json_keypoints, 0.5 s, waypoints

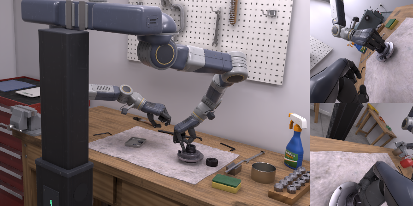R 422 -116 62, 0 0 -100, -70 71 0, 0, tips 21 43 81, 18 42 122, 6 43 74, -10 40 66, -22 39 60. L 501 38 101, 40 -32 -86, -15 90 -40, 9, tips 18 -30 106, 18 -64 108, 6 -44 74, -10 -40 66, -21 -39 60. Base. Camera -932 -956 677, 78 57 -26, 60 -80 4
{"right": {"points": [422.5, -115.8, 182.5, 429.0, -123.3, 62.5, 415.0, -109.0, 62.5], "thumb": [21.4, 43.2, 80.5], "index": [18.3, 41.7, 122.3], "middle": [5.8, 43.3, 74.2], "ring": [-9.9, 40.3, 65.8], "little": [-22.3, 38.9, 59.7]}, "left": {"points": [453.6, 76.7, 204.6, 499.4, 51.4, 95.6, 503.5, 25.6, 107.1], "thumb": [18.1, -30.1, 106.1], "index": [17.8, -63.7, 107.6], "middle": [6.2, -43.8, 74.4], "ring": [-9.9, -39.9, 65.9], "little": [-21.0, -38.9, 59.7]}, "base": [0.0, 0.0, 0.000]}

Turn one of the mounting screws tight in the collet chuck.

{"right": {"points": [426.5, -117.1, 174.6, 424.2, -127.0, 54.6, 428.5, -107.5, 54.6], "thumb": [21.5, 43.9, 79.9], "index": [15.6, 53.2, 126.2], "middle": [5.8, 43.3, 74.1], "ring": [-9.8, 39.9, 66.3], "little": [-22.2, 38.6, 60.2]}, "left": {"points": [454.6, 76.5, 204.5, 500.2, 51.3, 95.5, 504.4, 25.5, 106.9], "thumb": [18.2, -30.9, 106.1], "index": [17.8, -63.5, 107.5], "middle": [6.2, -43.1, 73.7], "ring": [-10.0, -40.2, 65.1], "little": [-20.7, -38.8, 59.8]}}
